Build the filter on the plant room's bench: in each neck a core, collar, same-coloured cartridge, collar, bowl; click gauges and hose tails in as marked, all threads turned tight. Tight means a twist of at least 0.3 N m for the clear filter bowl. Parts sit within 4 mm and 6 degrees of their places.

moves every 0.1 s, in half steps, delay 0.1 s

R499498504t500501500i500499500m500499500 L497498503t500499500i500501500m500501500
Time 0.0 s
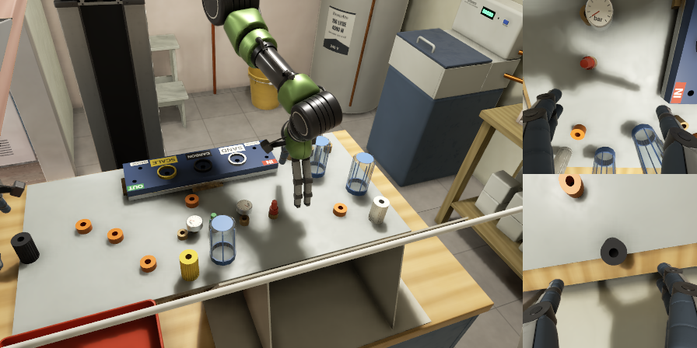C542 R379661378500600500527500404126t500425646i512574647m488574647e362575440 L526662428500600500473500596126t500575645i512426647m488426647e486577480

R506498503499502499500t500509500i500491500m500491500 L501494499t500491500i500509500m500509500
R518496501496504499500t500512500i500488500m500488500 L508488489t500488500i500512500m500512500
R542496497490512496500t500511499i500489499m500489499 L514480480496500499500t500489500i500511500m500511500
R569496495484520493500t500510499i500490499m500490499 L518474473490500493500t500489500i500511500m500511500
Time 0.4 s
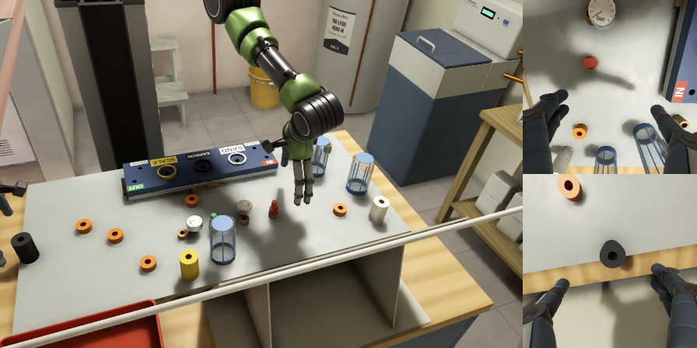C542 R381661378500600499526499403111t500435646i512563647m488563647e362575440 L527661427500600500473500596112t500565646i512436647m488436647e487575479

R590496497480530492500t500511500i500489500m500489500 L514476480480500489500t500489500i500511500m500511500
R600498501480536492500t500512500i500488500m500488500 L507482493472500483500t500489500i500511500m500511500
R596500505483542492500t500512500i500488500m500488500 L497484506466500480500t500489500i500511500m500511500
R589500509487544490500t500512500i500488500m500488500 L492476511463500478500t500489500i500511500m500511500
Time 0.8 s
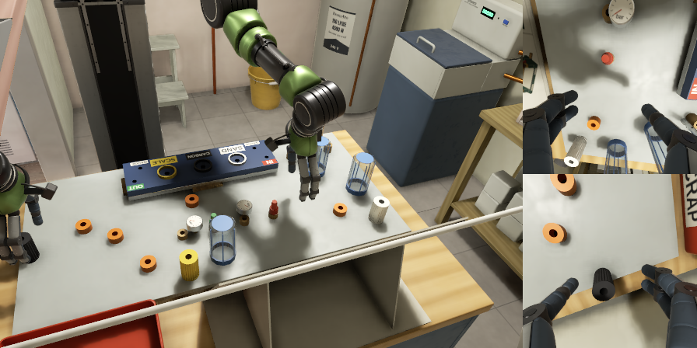C542 R399661377503599486505486401081t500450645i512548647m488548647e367578445 L530657423508599486473516595083t500551646i512451647m488451647e482583486

R578504512490546490500t500512500i500488500m500488500 L492456511460500475500t500489500i500511500m500511500
R569506515493548490500t500502500i500499500m500499500 L492430509462500473500t500489500i500511500m500511500
R559510517497548492500t500510499i500492500m500492500 L493424513463492478500t500489500i500512500m500512500
R554510519500548492500t500504500i500496500m500496500 L494438520469480486500t500488500i500512500m500512500
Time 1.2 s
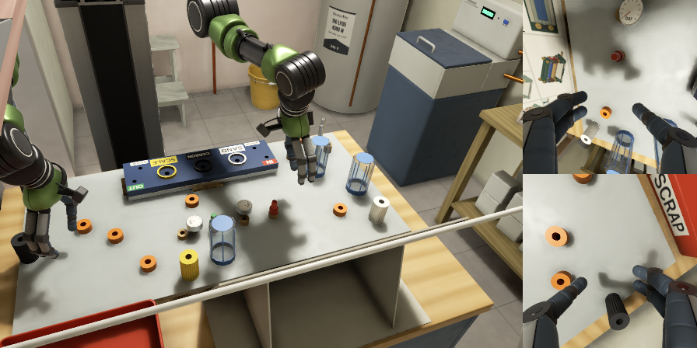C542 R412662379503598481476482405063t500460645i512540647m488540647e370580448 L529648424522591464477540588056t500537646i512464647m488464647e472594501

R547510521501548493500t500505500i500495500m500495500 L497462528473468496500t500495500i500504500m500504500
R543512525506548494500t500509499i500493499m500493499 L499478533477462503500t500490497i500508498m500508498
R538512527507548496500t500519495i500486497m500486497 L499488535480458509500t500495500i500505500m500505500
R534512528508546494500t500498500i500501500m500501500 L500494537480458511500t500491498i500507499m500507499
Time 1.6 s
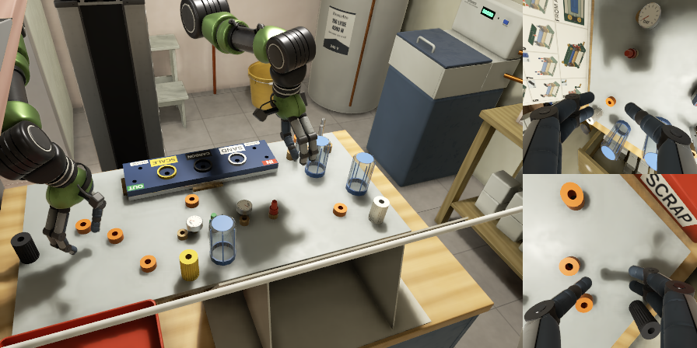C542 R419664382501598482453485413047t500469645i512533646m488533646e371581450 L529643428531585457463552577039t500528645i512472646m488472646e469597508

R530514530511546494500i500505501m500505501 L499494535483458514500t500482494i500514496m500514496
R527514530511546494500 L499494535483458514500t500497499i500503499m500503499
R524514530513546496500t500496501 L496494535485458516500t500506502i500497501m500497501
R523514528516546496500i500501500m500501500 L497496537486458517500
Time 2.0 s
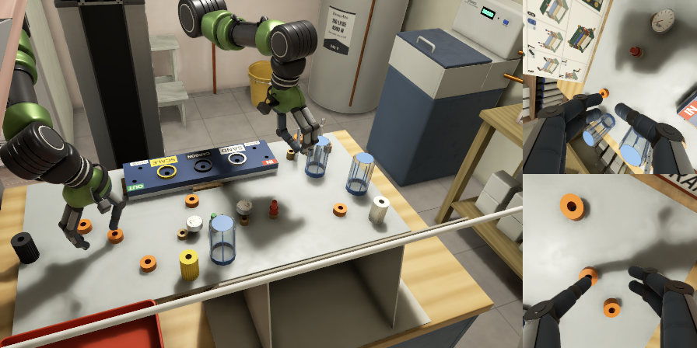C542 R425667388499599489428492432052t500465645i512534647m488534647e372582453 L529642435535583457438555556024t500520643i512479645m488479645e466599515

R521512527516542496500 L499496535487458518500t500506502
R517510525514536497500 L499496535489458520500
R513508521510526499500 L500496534489458520500
R507506516507518499500 L499496535492458520500
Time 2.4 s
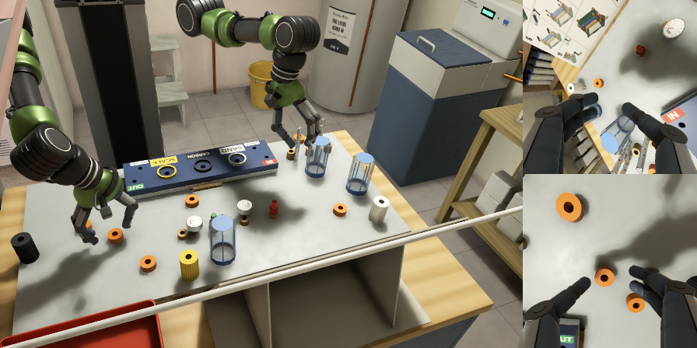C542 R429669391499600498415498448053t500464645i512535646m488535646e373583454 L529641440536584460423551537033t500526645i512476646m488476646e464600518

R503502508504510499500 L500494534492458520500
L499496533493458521500
L499496533494460523500
L499496533494460523500
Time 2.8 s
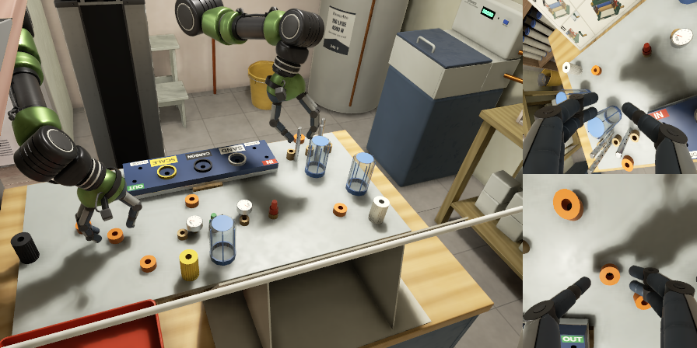C542 R430670393500600500412500453053t500464645i512535646m488535646e373583454 L530641446535587465410542514033t500526645i512476646m488476646e463601521

L499496533496460524500
L499496533497458523500
L500496531499458524500
L502496530502460524500
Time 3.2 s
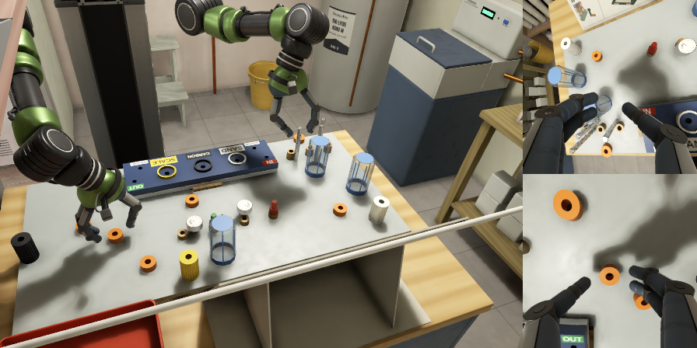C542 R430670393500600500412500453053t500464645i512535646m488535646e373583454 L530641452531591471405529490033t500526645i512476646m488476646e463601523

L503496528503460525500
L502498527506460525500
L503498525507460524500
L502498524510460524500
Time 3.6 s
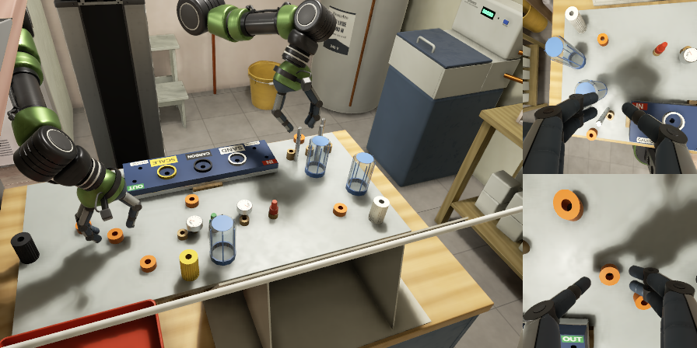C542 R430670393500600500412500453053t500464645i512535646m488535646e373583454 L530641456522595479407515467033t500526645i512476646m488476646e464601523

L503500523510462524500
L503500523513462524500
L504502521516462524500
L504502521516462524500
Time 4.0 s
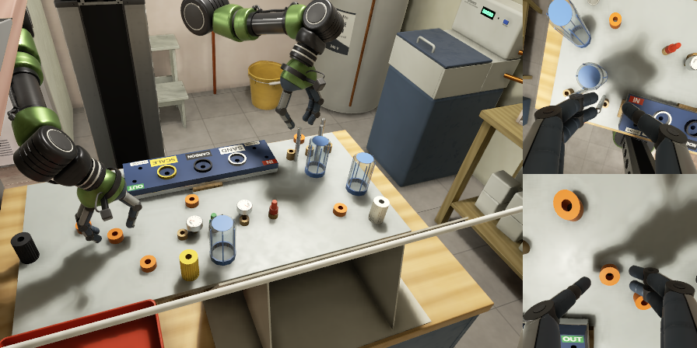C542 R430670393500600500412500453053t500464645i512535646m488535646e373583454 L531641460512599490415505447033t500526645i512476646m488476646e467600522

L503504523513462521500
L502506524510460515500
L500508523506462508500
L500514523503466503500
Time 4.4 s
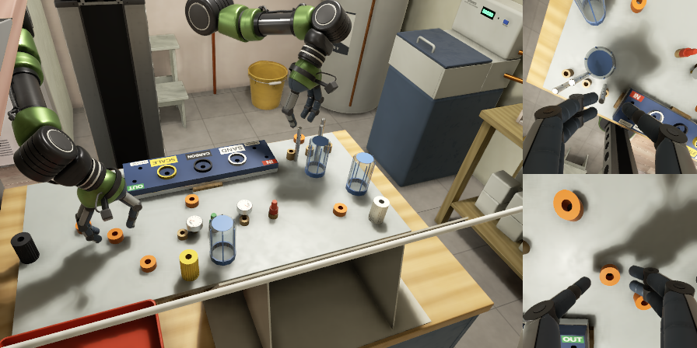C542 R430670393500600500412500453053t500464645i512535646m488535646e373583454 L531642464501600499430500429033t500526645i512476646m488476646e470599521

L500516517501474501500
L499518513500482500500
L499514507500488500500
hold
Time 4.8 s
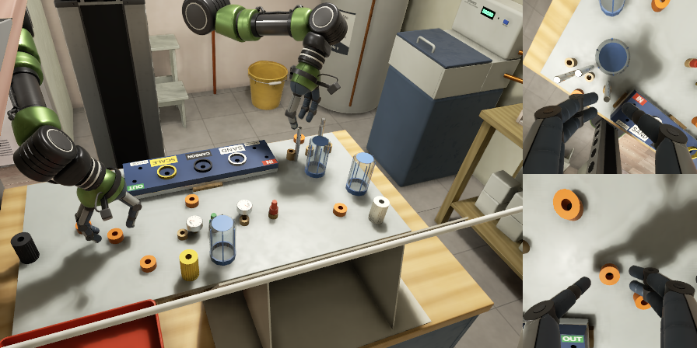C542 R429670393500600500412500453053t500464645i512535646m488535646e373583454 L532645467499600500441500419033t500526645i512476646m488476646e468600524

hold
hold
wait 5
R496496504 L496496501
L494496503
